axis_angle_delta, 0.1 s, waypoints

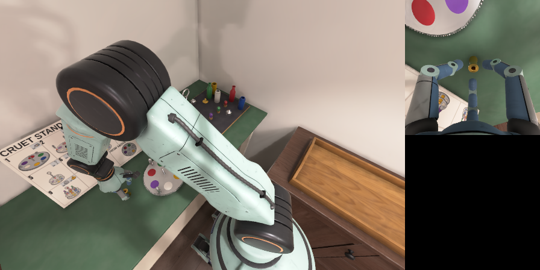R 417 189 858, 0 -1 -100, -30 95 0, 42, tips 0 -29 147, 25 15 147, -25 15 146. Base. Camera 22 153 1504, 41 -47 -78, -76 -65 0

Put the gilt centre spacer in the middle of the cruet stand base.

position: -0.1 0.1 -2.1; rotation: 0.94 0.34 0.02 0.9; gripper: 3.0; thumb: 0.0 0.7 0.0; index: -0.6 -0.4 0.0; middle: 0.5 -0.3 0.0
base: 0.0 0.0 0.0
